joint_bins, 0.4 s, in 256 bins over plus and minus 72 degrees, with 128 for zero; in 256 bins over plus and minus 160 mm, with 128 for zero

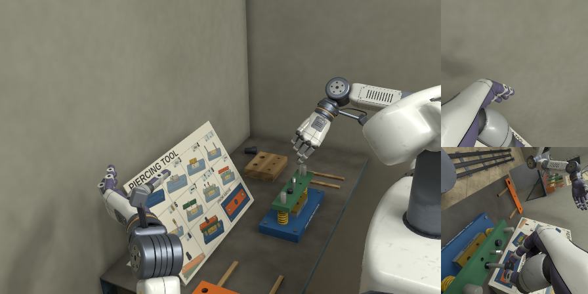R joints 55 101 -51 98 138 -74 -110, 424 -478 1001, 48 3 -88, -8 100 -1, 4, tips 15 33 124, 16 58 126, 7 45 64, -10 42 57, -22 41 52. L joints 46 26 -24 120 36 -49 113, 586 46 1196, 28 -95 13, -96 -28 2, 96, tips 15 12 123, 21 -106 124, 4 -106 125, -13 -107 122, -28 -104 102. Torso joints 616. Base. Camera 43 628 1632, 46 -77 -45, -87 -48 -6

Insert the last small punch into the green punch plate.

128 129 126 130 129 129 126 0 128 128 128 128 128 128 128 128 128 128 128 128 128 128 128 128 128 128 128 128 128 128 255 128 128 128 128 128 128 128 128 128 128 128 128 128 128 128 128 128 128 128
